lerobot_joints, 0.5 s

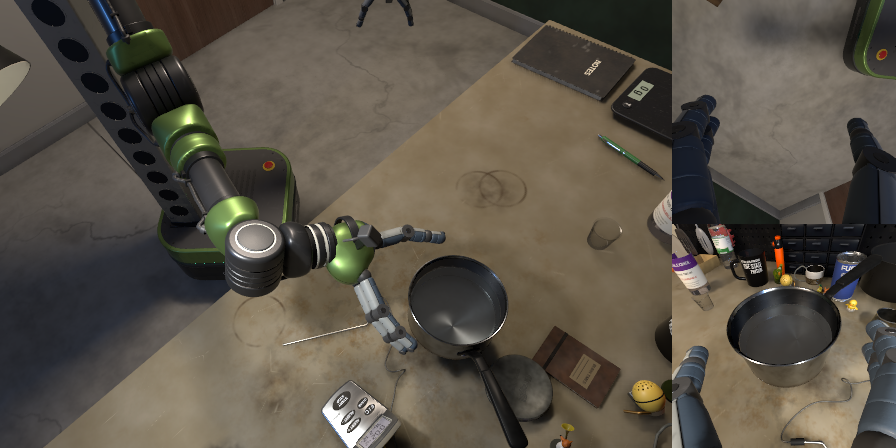R joints 59 36 58 71 -83 23, 610 -738 1016, 86 -32 -41, -35 -94 0, 126, tips 0 -85 139, 12 84 141, -12 85 140. L joints 0 39 36 0 -115 0, 600 220 784, 0 0 -100, -100 0 0, 126, tips 0 75 145, 12 -74 147, -12 -74 147. Torso joints 656. Camera 542 -1003 1602, -8 54 -84, 100 1 -8
{"right_j1.pos": 58.7, "right_j2.pos": 36.5, "right_j3.pos": 58.2, "right_j4.pos": 71.1, "right_j5.pos": -82.7, "right_j6.pos": 23.1, "right_grip.pos": 100, "right_thumb_x.pos": 0.0, "right_thumb_y.pos": -85.1, "right_thumb_z.pos": 139.0, "right_index_x.pos": 11.5, "right_index_y.pos": 84.3, "right_index_z.pos": 140.6, "right_middle_x.pos": -11.5, "right_middle_y.pos": 84.5, "right_middle_z.pos": 140.3, "left_j1.pos": 0.1, "left_j2.pos": 39.2, "left_j3.pos": 36.3, "left_j4.pos": 0.0, "left_j5.pos": -115.5, "left_j6.pos": -0.1, "left_grip.pos": 100, "left_thumb_x.pos": 0.0, "left_thumb_y.pos": 75.2, "left_thumb_z.pos": 145.4, "left_index_x.pos": 11.5, "left_index_y.pos": -74.1, "left_index_z.pos": 146.5, "left_middle_x.pos": -11.5, "left_middle_y.pos": -74.1, "left_middle_z.pos": 146.5, "t1.pos": 656.0}

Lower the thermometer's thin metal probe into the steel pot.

{"right_j1.pos": 63.2, "right_j2.pos": 27.3, "right_j3.pos": 79.3, "right_j4.pos": 71.5, "right_j5.pos": -90.9, "right_j6.pos": 33.0, "right_grip.pos": 100, "right_thumb_x.pos": 0.0, "right_thumb_y.pos": -85.2, "right_thumb_z.pos": 139.0, "right_index_x.pos": 11.5, "right_index_y.pos": 84.8, "right_index_z.pos": 140.6, "right_middle_x.pos": -11.5, "right_middle_y.pos": 83.7, "right_middle_z.pos": 140.2, "left_j1.pos": 0.0, "left_j2.pos": 39.4, "left_j3.pos": 35.8, "left_j4.pos": 0.0, "left_j5.pos": -115.3, "left_j6.pos": 0.0, "left_grip.pos": 100, "left_thumb_x.pos": 0.0, "left_thumb_y.pos": 75.2, "left_thumb_z.pos": 145.4, "left_index_x.pos": 11.5, "left_index_y.pos": -74.1, "left_index_z.pos": 146.5, "left_middle_x.pos": -11.5, "left_middle_y.pos": -74.1, "left_middle_z.pos": 146.5, "t1.pos": 656.0}
